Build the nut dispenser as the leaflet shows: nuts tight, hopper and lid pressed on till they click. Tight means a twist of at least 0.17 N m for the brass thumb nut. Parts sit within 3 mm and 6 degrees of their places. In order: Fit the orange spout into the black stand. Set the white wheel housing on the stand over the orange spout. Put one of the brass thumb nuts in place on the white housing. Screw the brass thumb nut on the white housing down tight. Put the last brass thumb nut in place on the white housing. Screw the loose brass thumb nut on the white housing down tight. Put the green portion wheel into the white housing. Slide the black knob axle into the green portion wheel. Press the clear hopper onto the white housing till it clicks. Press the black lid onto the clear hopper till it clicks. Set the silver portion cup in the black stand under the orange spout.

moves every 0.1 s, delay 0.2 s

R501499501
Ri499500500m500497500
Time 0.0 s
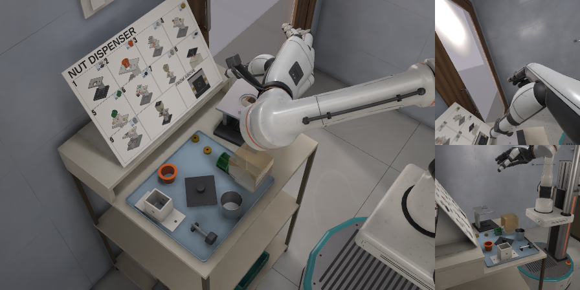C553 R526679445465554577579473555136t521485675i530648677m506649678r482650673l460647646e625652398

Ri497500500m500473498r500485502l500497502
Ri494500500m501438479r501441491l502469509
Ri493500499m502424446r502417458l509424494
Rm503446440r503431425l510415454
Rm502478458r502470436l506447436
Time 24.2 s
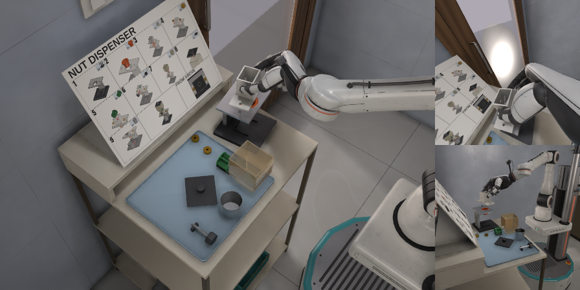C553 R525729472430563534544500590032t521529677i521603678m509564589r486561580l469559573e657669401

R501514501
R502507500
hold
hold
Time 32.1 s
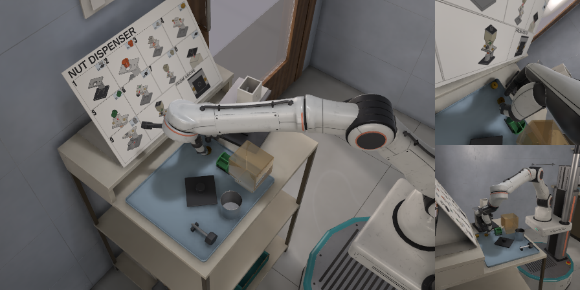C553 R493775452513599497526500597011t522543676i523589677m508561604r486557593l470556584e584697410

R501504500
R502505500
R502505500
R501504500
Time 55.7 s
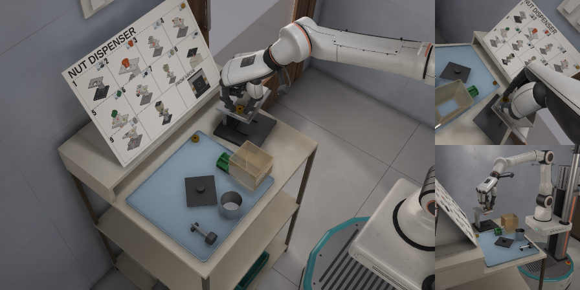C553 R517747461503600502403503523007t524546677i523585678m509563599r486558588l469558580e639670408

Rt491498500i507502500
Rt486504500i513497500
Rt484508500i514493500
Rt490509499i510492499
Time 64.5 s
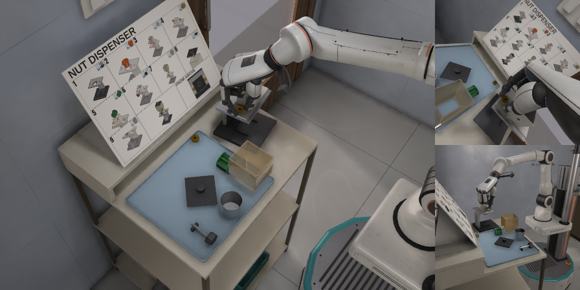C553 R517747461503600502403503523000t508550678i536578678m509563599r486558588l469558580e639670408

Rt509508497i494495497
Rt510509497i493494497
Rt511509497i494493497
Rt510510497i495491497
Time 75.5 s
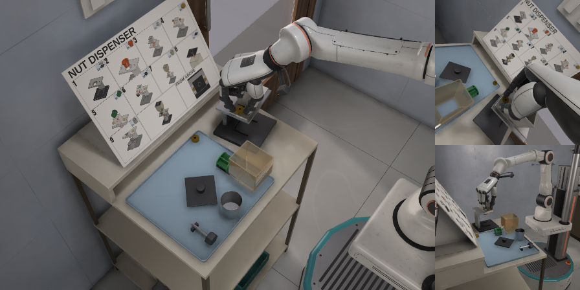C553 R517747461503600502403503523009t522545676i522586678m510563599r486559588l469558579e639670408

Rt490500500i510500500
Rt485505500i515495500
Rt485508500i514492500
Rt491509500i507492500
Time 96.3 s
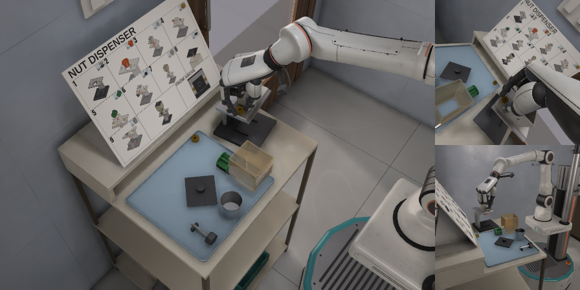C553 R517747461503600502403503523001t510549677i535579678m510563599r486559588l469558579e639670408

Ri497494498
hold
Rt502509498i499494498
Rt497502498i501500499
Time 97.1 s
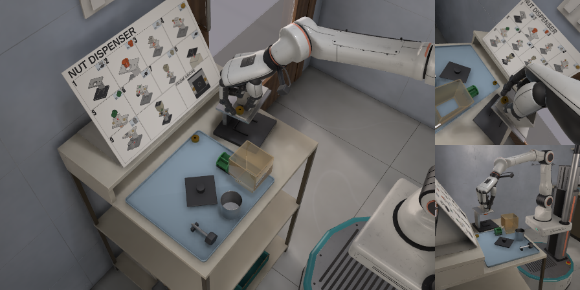C553 R517747461503600502403503523006t509547677i535585678m510563599r486559588l469558579e638670408

Rt511495500i489504500
Rt499501500i501500500
Rt501500500i499500500m500499503r500499502l500499501
Rt504499500i496501500m499499506r500498505l500500502
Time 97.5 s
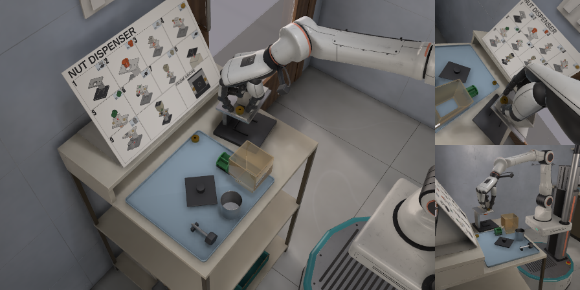C553 R517747461503600502403503523014t517542677i526591678m510563599r486559588l469558579e638670408

Ri494502500m499499506l500500502
Ri496501500r500500503l500500502
hold
R501500499l501499501
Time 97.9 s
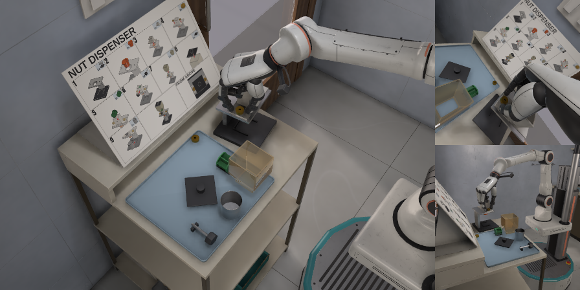C553 R517747461503600502403503523014t521541677i522592678m509562605r486557593l469558582e638670408

Rl501499501
Rl501499501
Rl501499501
hold
Rl500499501
Ri499500499
Rt500505500i500494500
Ri500495500
Rt500505500i500495500
Rt500499500i501493500
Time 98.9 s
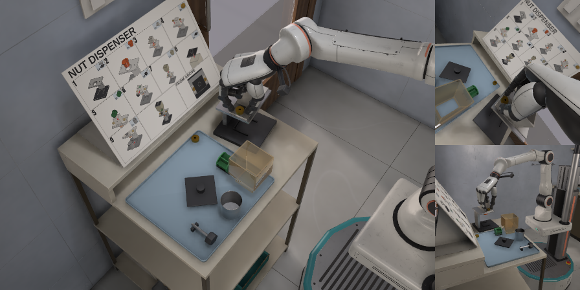C553 R517747461503600502403503523010t521544677i522588679m509562605r486557594l469555584e639670408

Rt501504499i501495499m500500499
Rt501508498i501492498m500500496r500500497l501501498
Rt501512497i502490496m500499495r500500496l501501496
Rm500500495r500500496
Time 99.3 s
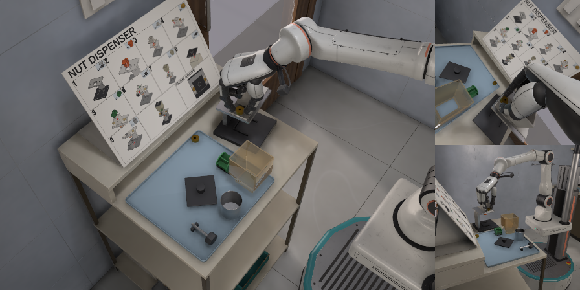C553 R517747461503600502403502523009t521544677i522586679m509562604r486557593l470556584e639670408

Rt501512497i502489497m500500495r500500496l501501496
Rt500508498i500492498m500500496r500500496l501501497
Rt500507498i500493498m500500496r500501496l501501497
Rt501508498i501492498m500500496r500501496l500501497
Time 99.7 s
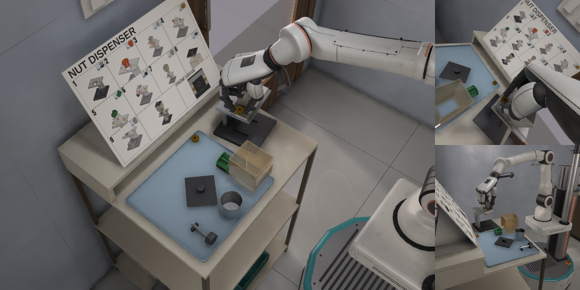C553 R517747461503600502403503523007t522546677i522586678m509562598r486557587l470557578e639670408

Rt500507498i501493498m500500496r500501496l500501497
Rt500506499m500501496r499501497
Ri501494499m500501499r499502498
Rm500500501r499501500l500500501
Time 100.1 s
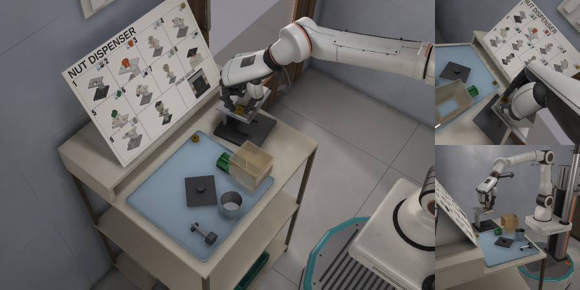C553 R517747461503600502403503523008t521545677i522586678m509563593r486558583l470558575e639670408

Rt501507498i501493498r500501501
Rt501508498i501492497m500499500r500501500
Rt501509498i501491497m500501498r500501498l501500499
Rt500505499i500494499
Rm500500501r500499500l501500500
Rt501506498i501493498r500500501
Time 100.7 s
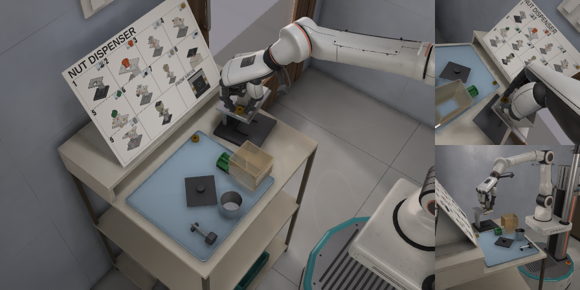C553 R517747461503600502403503523009t521545677i522587679m509564592r486560582l470558574e639670408

Rt501508498i502492497m500500501
Rt501509498i502491497m500501498r500501499l500500499
Rt500506499i500494499
Ri500494499m500499500r499500500l501500500
Rt501506498i501494498m500500502r500499502l500500502
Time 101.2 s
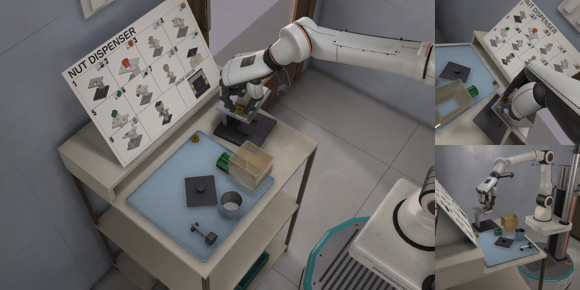C553 R517747461503600502403503523008t522545677i523586678m509564592r486560582l469558575e639670408

Rt500496500i501503500m500500504r500499503l500499503
Rt498495500i502504500m500500504r500500504l500499503
Rt493497500i507503500m500500504l501499503
Rt487503500i513498500m500500504r500500503
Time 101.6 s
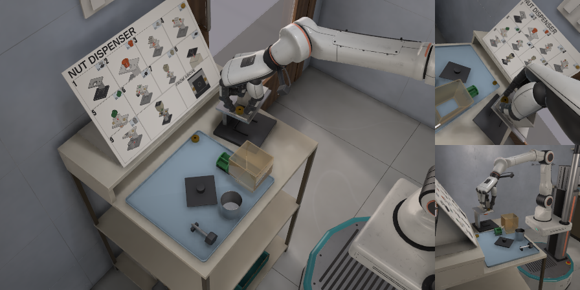C553 R517747461503600502403503523011t522544677i523588678m509563594r486559585l469558577e639670408

Rt484508500i515494500r500499503l501500502
Rt488509500i510492500m500500502
Rt496509499i503492499m500500502r500500502l500500502
Rt502511499i496490498
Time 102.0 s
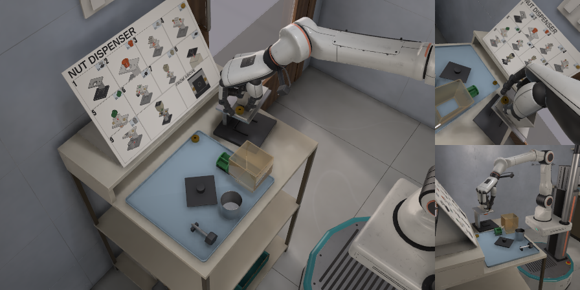C553 R517747461503600502403503523005t507548678i540584679m509563599r486558589l470557580e638670408

Rt506513498i494489497r500500501
Rt508509499i496493498m500500501r500500501l501500501
Ri497495498
Rt508507498i495496498
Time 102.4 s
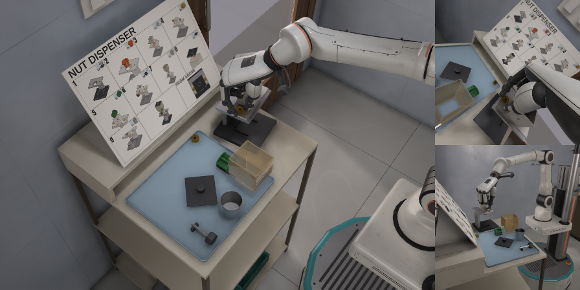C553 R517747461503600502403503523000t508551678i537577677m509563601r486559590l469557581e639670408

Rt509507498i494496498m500500501
Rt510507497i493496497r500500501
Rt511509497i493495497
Rt512510496i493494497
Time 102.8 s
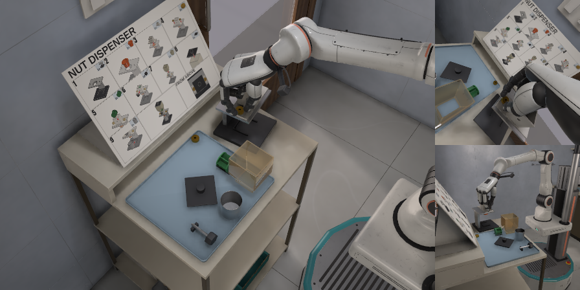C553 R517747461503600502403503523003t512548678i532581678m509563602r486559591l470557582e639670408

Rt512511496i495493497
Ri497491497
Rt504499500i497502501
Rt501495500i498506500
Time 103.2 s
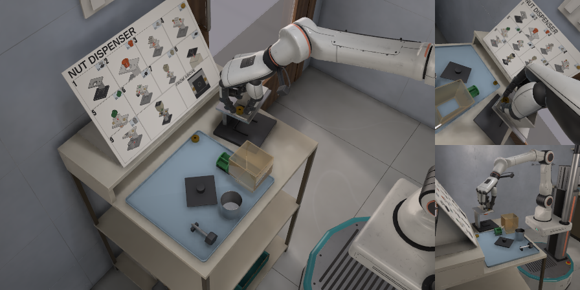C553 R517747460503600502403503523006t523547677i524585678m509563602r486559592l470557582e638670408

R502499503t500494500i498506500
Rt495496500i503504500
Rt488501500i511500500l500500501
Rt482506500i516495500
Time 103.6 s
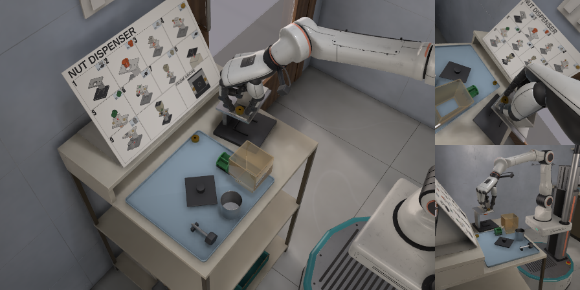C553 R517747461503600502403503523014t522541677i522590678m509563602r486559592l470557582e638670408

Rt484509500i515492500
Rt493509500i507492500
Rt499511499i499490499
Rt504512498i494489497
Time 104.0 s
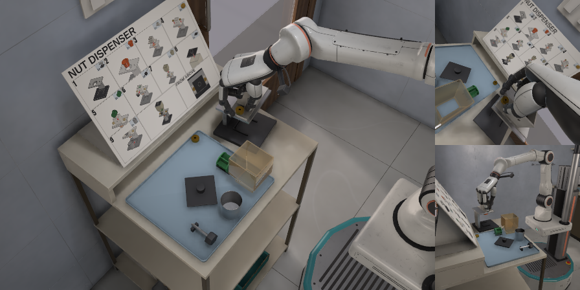C553 R517747461503600502403503523003t507548678i541583678m509563602r486559592l469557583e639670408

Rt507510499i494492498
Rt507508498
Rt507508498i496496498
Rt508507497i495496497
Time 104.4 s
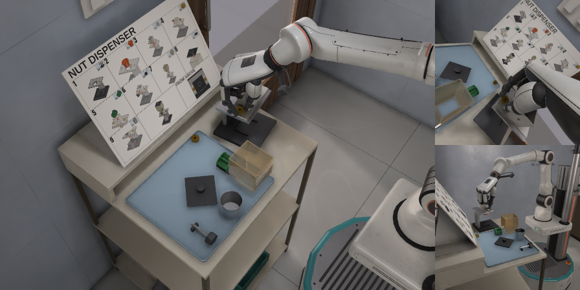C553 R517747461503600502403503523000t509550678i536578678m509563602r486559592l469557583e639670408

Rt510507497i494496497
Rt512508497i493496497
Rt512509497i493495497
Rt512510497i494494498
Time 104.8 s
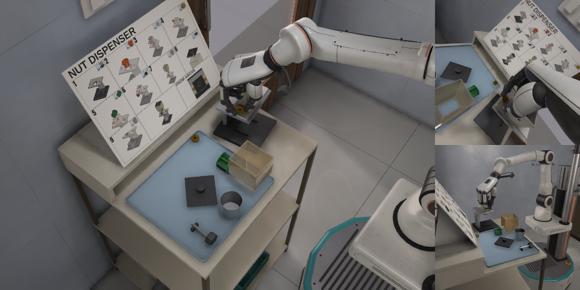C553 R517747460503600502403503523003t513548677i531581677m509563602r486559592l469557583e639670408

Rt511510497i495493498
Rt506510497
Rt503505498i498496498
Rt503498500i498504500
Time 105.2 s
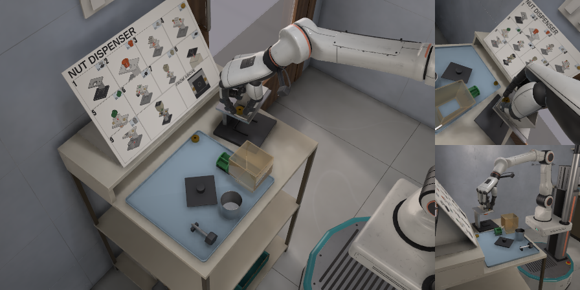C553 R517747460503600502403503523005t521547676i524584678m509563602r486559592l469557583e639670408

Rt503494500i498508500
hold
hold
Rt499499500i501501500
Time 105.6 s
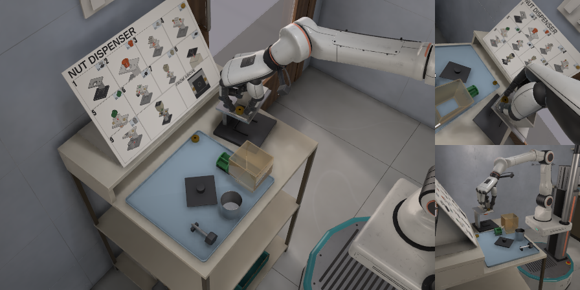C553 R517747461503600502403503523012t523543676i522589678m509563602r486559592l469557583e638670408

hold
Rt500501500i499500500
Rt499500500i499501500m500499502r500499501
Rt499500500m499500502l500499501
Rm499499503r500499502
Rt499504500i500497500r500499501l501499501
hold
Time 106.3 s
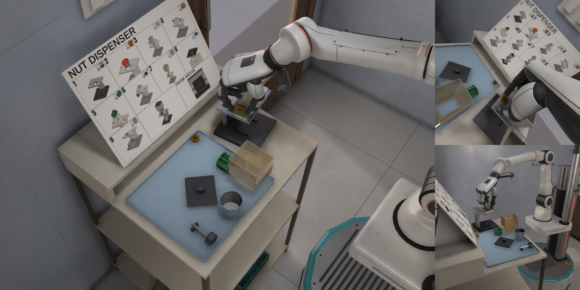C553 R517747461503600502403503523015t522541676i522592678m509562604r486558593l469556584e639670408

Rt500504500i500496500
Rt500504500i500496500
Rt500504500i500496500
Rt500499500i500499500
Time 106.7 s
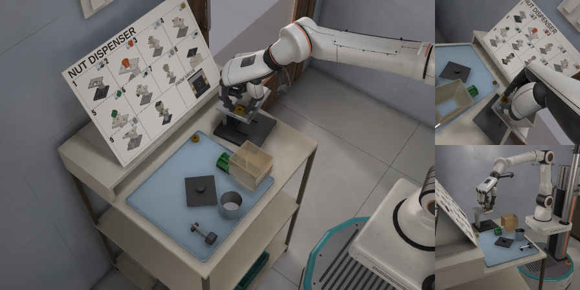C553 R517747461503600502403503523008t521545677i522588678m509562606r486557594l470556584e639670408

Rt500503499i500497499m500500499
Rt501507498i501494498m500500496r500500496l500500497
Rt501510497i501491497m500499495l501500496
Rm500500495r500500496
Rm500500495r500500496l501501496
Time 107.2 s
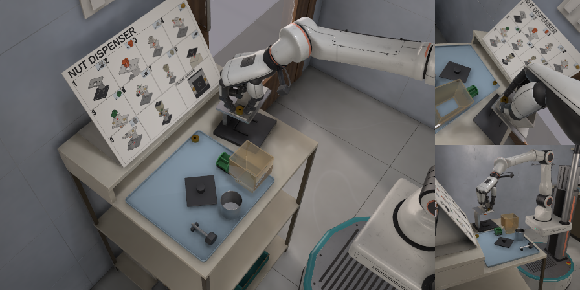C553 R517747461503600502403503523007t521546676i522586678m509562603r486557591l470556583e638670408

Rm500500496r500500496
Rm500500496r500501496l501501497
Rm500500496r500501496l500501497
hold
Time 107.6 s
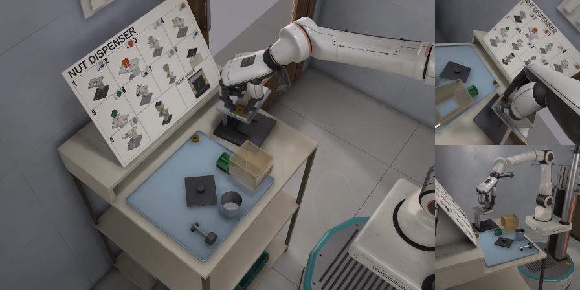C553 R517747461503600502403503523006t522546676i522586678m509562598r486557586l470557578e638670408

Rm500500496r499501496l500501497
hold
Rm500501496r499501497l500501498
hold
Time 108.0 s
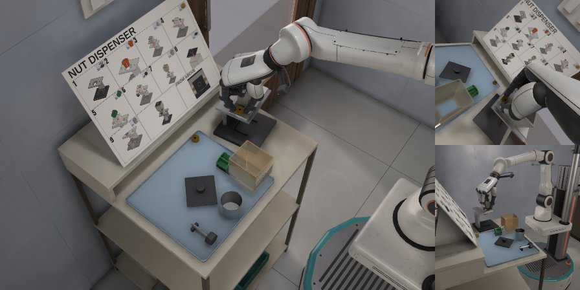C553 R517747461503600502403503523006t522546676i522586678m509562593r486558582l470558574e638670408

Rm500501498r500502499l500501499
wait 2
Rm500500501r500499501l500500501
Rt500499500i500501500m500500503r500499502l500499502
Rt499495500i500505500m500499504r500499503l501499503
Rt495496500i505504500m500499504r500499503l501499503
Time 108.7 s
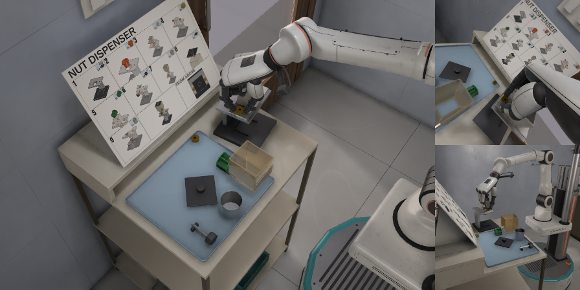C553 R517747461503600502403503523007t522546676i522586678m509563590r486559581l469559573e638670408

Rt488500500i511500500m500500503r500499503
Rt485506500i515494500m500500503r500500503l500500502
Rt486509500i512492500
Rt494509499i505492499m500500502r500500502l501500502
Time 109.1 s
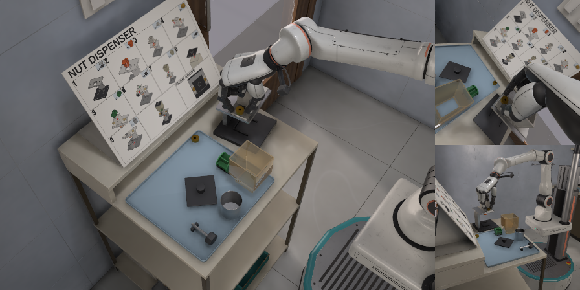C553 R517747461503600502403503523012t513543676i531589678m509563595r486558585l469558577e638670408

Rt500510498i498491498m500500502
Rt505513498i494489498r500499501
Rt507510499i495492498r500500501
Rt507509499i496494498l500500501
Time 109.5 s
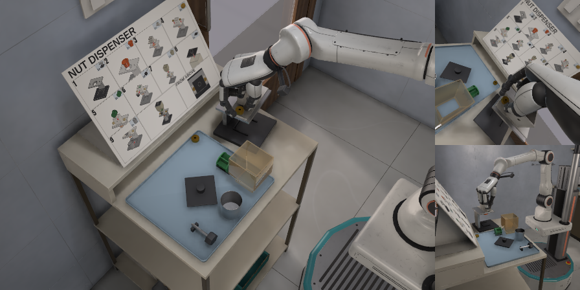C553 R517747461503600502403503523000t507550677i538580677m509563597r486558587l470558579e639670408

Rt508509498m500500501r500500501
Rt509509497i495495497
Rt510508497i494495497
Rt512508497i493495497
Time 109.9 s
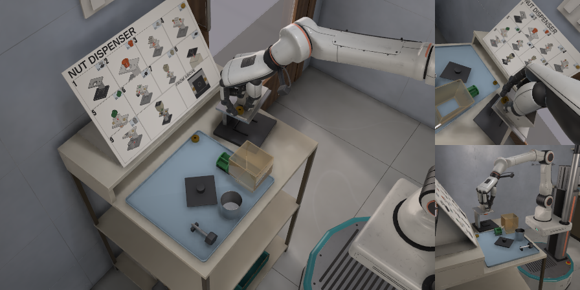C553 R517747461503600502403503523000t509550677i534580677m509563599r486558588l469558580e639670408

Rt513509497i494494497
Rt514510497i495493497r500500501
Ri496492497
Rt509499500i496502500
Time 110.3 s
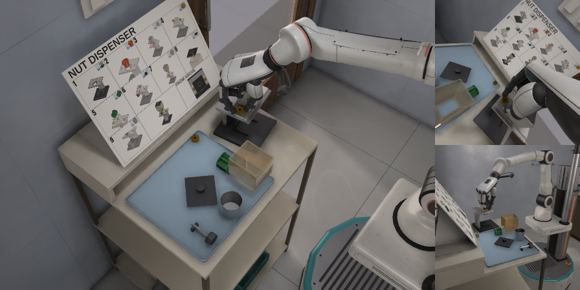C553 R517747461503600502403503523005t513547676i526584677m509563599r486558589l469558580e638670408

Rt508497500i497504500
Rt507496500i499505500
Rt500498500i502503500
Rt491500500i508500500
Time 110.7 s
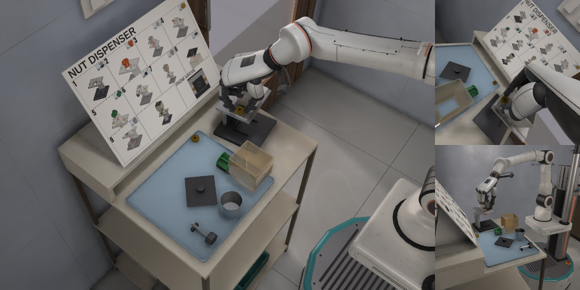C553 R517747461503600502403503523010t520544676i522588678m509563599r486558589l469558580e638670408

Rt485504500i513496500
Rt485508500i514493500m500500501
Rt492509500i509492500
Rt498510499i501491499
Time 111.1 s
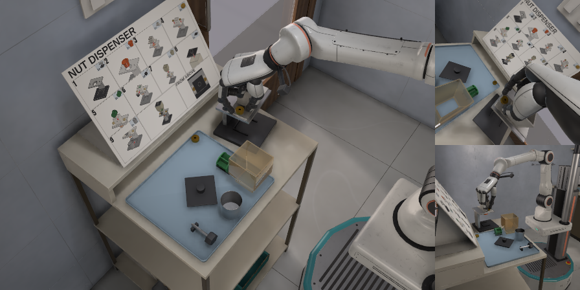C553 R517747461503600502403503523007t509546677i536586678m509563599r486558589l469558580e638670408

Rt503511498i495489497
Rt506513498i494489497
Rt507509498i496494498
Ri496495498
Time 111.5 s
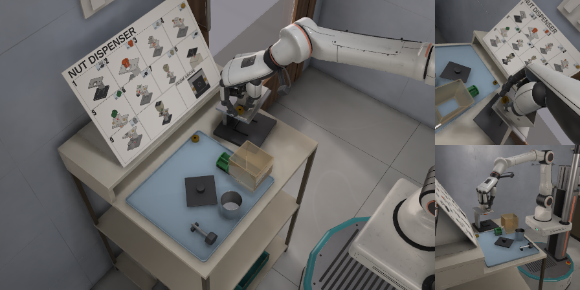C553 R517747461503600502403503523000t508551677i537578677m509563600r486558589l469558580e639670408

Rt508508498i495495498
Rt510508497i495495497
Rt512508497i494495497
Rt513509497i493495497
Rt513509497i493494497
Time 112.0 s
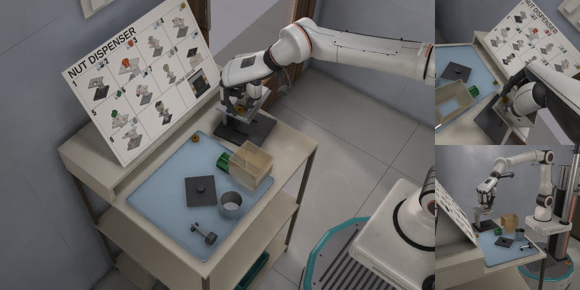C553 R517747460503600502403503523001t509549676i533580677m509563600r486558589l469558580e639670408

Rt513510497i495492497
hold
Rt509508498i499493498
Rt507501499i499500499
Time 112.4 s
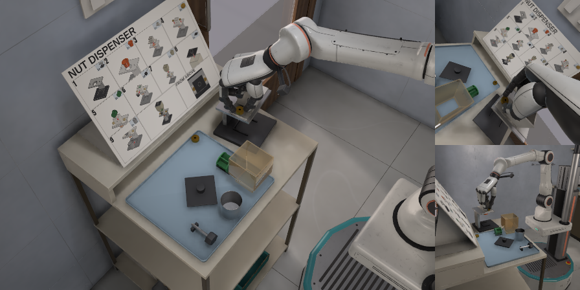C553 R517747461503600502403503523006t514547676i524585678m509563600r486558589l469558580e638670408

Rt507496500i499505500
Rt506496500i499505500
hold
hold
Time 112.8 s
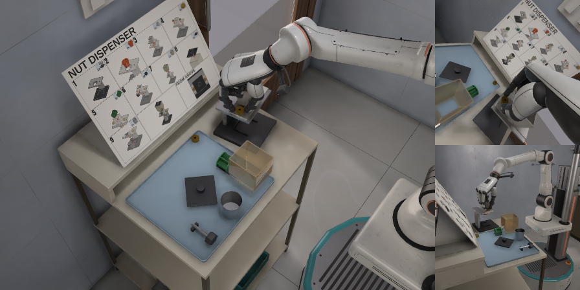C553 R517747461503600502403503523011t520544676i523588677m509563600r486558589l469558580e638670408

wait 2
Rm500500502r500500501l500500501
Rt500500501i499501500m499500503r500500503l500499502
Rm499500503l500500502
Rt500496501i499504501m499500503r499500503l500499502
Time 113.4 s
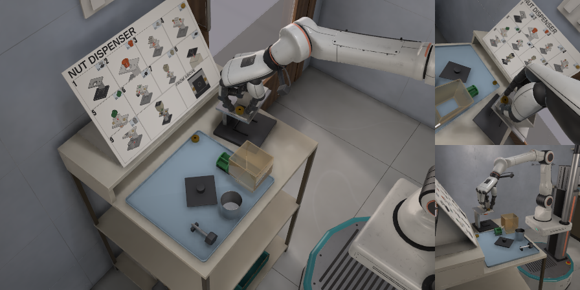C553 R517747461503600502403503523013t521542676i522590678m509563601r486558590l469558580e639670408

Ri499504500
Rm500499502l500499501
Rr500500501l501499501
R501495500
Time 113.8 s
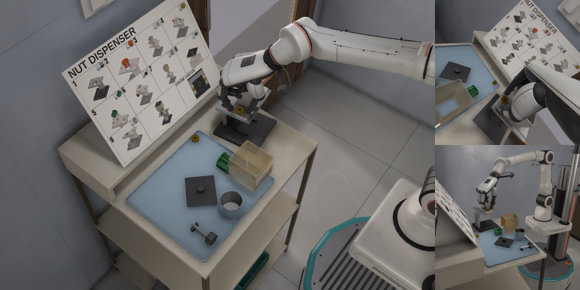C553 R517747461503600502403503523019t521538677i522594678m509562605r485557593l469557583e639670408

R501486500500501500500l501499501
R500480500500504500500
R497484500500511501500
R493493499500516501500
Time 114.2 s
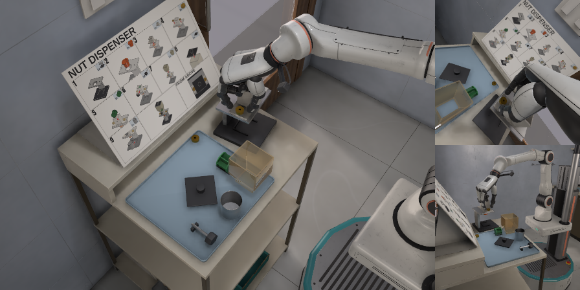C553 R517742461503600502403503526019t521538677i521595678m509562606r486557594l470556584e639669408

R489498499500517501500
R486500499500518501500i500501501
R486502499500518501500
R486503498500518501500i501500500m499500500
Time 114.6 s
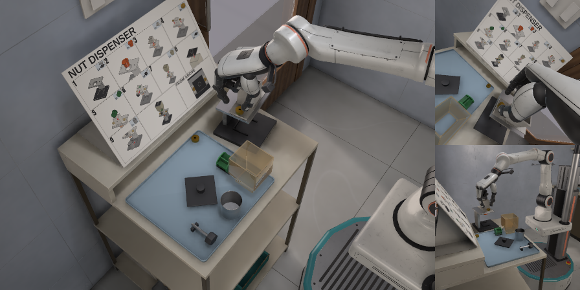C553 R513741461502600501412501547019t521538677i521595678m509562606r486557594l470556584e638670408

R486502499500517502500
R486503499501517502500
R487504499501518501500
R488506499500518501500
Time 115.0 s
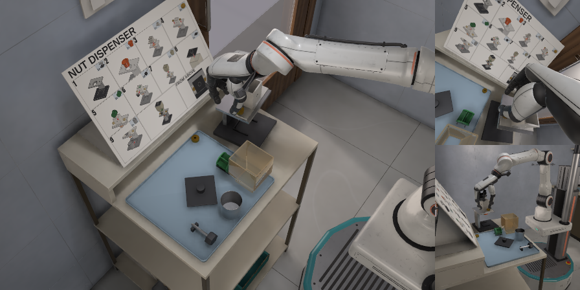C553 R506742461500600501428500570019t521538677i523595678m508562606r486557594l470556584e632670409

R488506499500517501500
R488507499500517501500
R489508499500518501500
R490509500500518501500
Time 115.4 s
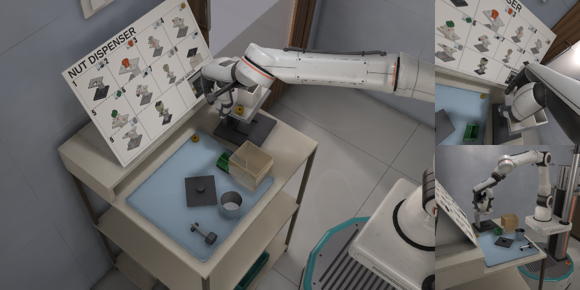C553 R500745460498600501453498588019t521538677i523595678m508562606r486557594l470556584e621673409

R490510499500517501500
R491511499500517500500
R491511499500518500500
R491511500500518501500
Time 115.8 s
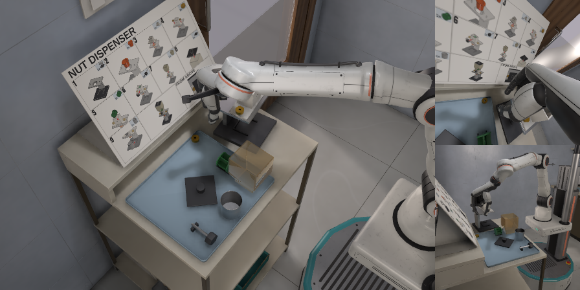C553 R495749460497600502479497598019t521538677i523595678m508562606r486557594l470556584e610677410

R491512500500517501500
R491511500500517501500
R491511500499518500500m499500500
R492511500499518500500
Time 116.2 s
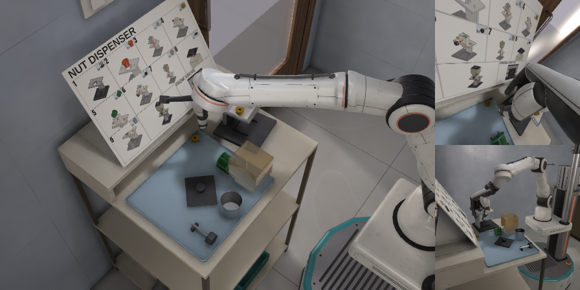C553 R491753460495600503503497600019t521538677i523595678m508562606r486557594l470556584e601682410

R492511500500517501500
R493511499500517501500i500501500m499500500
R495513499500517501500
R496514500500518501500i500501500m499500500
